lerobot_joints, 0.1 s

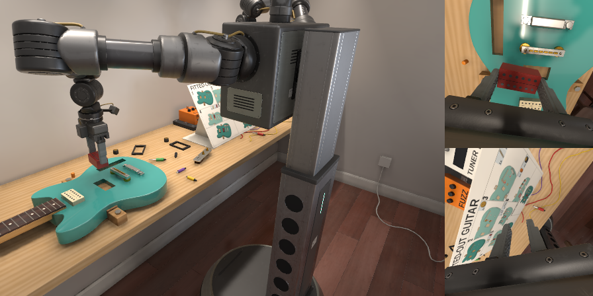R joints 138 52 -124 130 -76 25 -149, 400 -350 309, 0 0 -100, -74 -67 0, 28. L joints 103 62 -117 116 -73 -1 44, 431 426 130, 1 0 -100, -99 13 -1, 67. Torso joints 744. Base. Camera -387 849 560, 54 -72 -43, -79 -61 3
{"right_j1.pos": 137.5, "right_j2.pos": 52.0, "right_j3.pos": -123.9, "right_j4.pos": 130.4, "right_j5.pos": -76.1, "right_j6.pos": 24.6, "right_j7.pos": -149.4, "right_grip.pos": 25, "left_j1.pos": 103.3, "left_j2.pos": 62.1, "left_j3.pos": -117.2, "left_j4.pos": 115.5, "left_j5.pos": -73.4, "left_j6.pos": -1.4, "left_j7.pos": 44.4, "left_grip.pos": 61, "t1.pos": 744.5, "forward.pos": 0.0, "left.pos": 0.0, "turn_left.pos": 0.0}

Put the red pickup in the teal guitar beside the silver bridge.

{"right_j1.pos": 137.5, "right_j2.pos": 51.9, "right_j3.pos": -123.9, "right_j4.pos": 130.2, "right_j5.pos": -76.2, "right_j6.pos": 24.6, "right_j7.pos": -149.5, "right_grip.pos": 25, "left_j1.pos": 101.2, "left_j2.pos": 67.8, "left_j3.pos": -117.7, "left_j4.pos": 120.2, "left_j5.pos": -72.9, "left_j6.pos": -5.0, "left_j7.pos": 49.8, "left_grip.pos": 53, "t1.pos": 744.6, "forward.pos": 0.0, "left.pos": 0.0, "turn_left.pos": 0.0}
